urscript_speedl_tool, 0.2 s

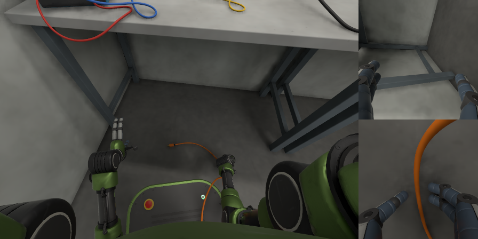R 310 1049 286, -4 100 5, -86 0 -51, 34, tips 0 -26 145, 12 25 146, -12 25 147. L -272 628 330, -11 33 94, 4 94 -33, 126, tips 0 75 145, 12 -74 147, -12 -74 147. Base. Head -7 57. Camera 1075, 0 84 54, 100 0 0

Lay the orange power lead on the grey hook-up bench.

speedl(in_tool([0.000, 0.001, 0.028, 0.00, 0.00, 0.00]), a=5) # right
rq_move(186) # right
set_thumb([0.000, 0.000, 0.000]) # right
set_index([0.000, 0.000, 0.000]) # right
set_middle([0.000, 0.000, 0.000]) # right
speedl(in_tool([0.000, 0.000, 0.000, 0.00, 0.00, 0.00]), a=5) # left
rq_move(0) # left
set_thumb([0.000, 0.000, 0.000]) # left
set_index([0.000, 0.000, 0.000]) # left
set_middle([0.000, 0.000, 0.000]) # left
set_base([0.000, 0.000, 0.00])
set_head([0.00, 0.00])
